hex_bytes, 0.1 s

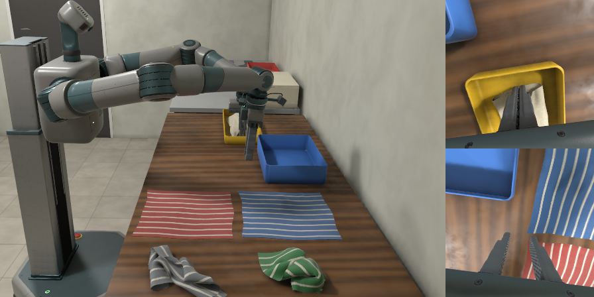R 101 548 1318, -9 100 0, 0 0 -100, 40. L 103 648 1773, 0 99 11, -100 1 -1, 2. Base. Camera 676, 1 37 93, 100 -2 0

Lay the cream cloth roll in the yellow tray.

800800800800800800B057F78077CC800800800F95800800800
